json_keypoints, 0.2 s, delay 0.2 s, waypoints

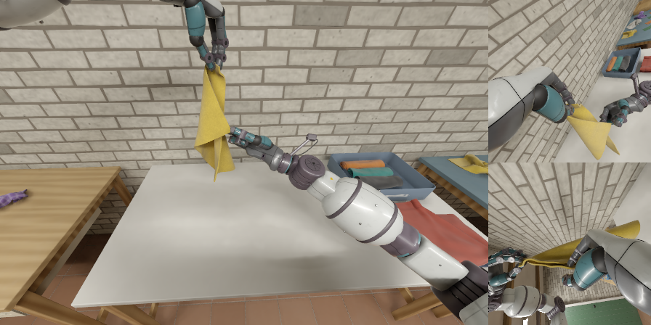R 618 33 1270, -23 75 62, 78 52 -35, 12, tips 22 36 154, 23 81 155, 9 54 93. L 669 78 1432, 12 -8 -99, -80 58 -14, 0, tips 21 -54 150, 30 -70 154, 6 -68 152. Base. Head 0 38. Camera 174 0 1503, 79 0 -62, 0 -100 0
{"right": {"points": [646.4, -57.3, 1195.6, 606.1, 24.7, 1275.0, 630.8, 41.4, 1264.0], "thumb": [21.6, 35.6, 153.5], "index": [22.9, 81.0, 155.2], "middle": [8.7, 54.5, 93.1]}, "left": {"points": [654.6, 87.6, 1550.7, 660.7, 83.9, 1430.5, 676.8, 72.4, 1433.4], "thumb": [21.4, -53.6, 150.5], "index": [29.7, -70.3, 153.5], "middle": [5.6, -67.9, 152.2]}, "base": [0.0, 0.0, 0.000], "head": [-0.001, 0.663]}

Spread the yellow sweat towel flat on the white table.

{"right": {"points": [646.6, -57.6, 1195.4, 606.2, 24.3, 1274.9, 631.3, 41.2, 1263.7], "thumb": [21.5, 35.1, 153.5], "index": [22.8, 80.8, 155.1], "middle": [8.7, 54.4, 93.2]}, "left": {"points": [655.0, 87.3, 1550.2, 661.1, 83.6, 1430.0, 677.2, 72.1, 1432.8], "thumb": [24.9, -76.9, 139.6], "index": [29.1, -52.1, 145.9], "middle": [6.2, -62.0, 149.2]}, "base": [0.0, 0.3, 0.000]}
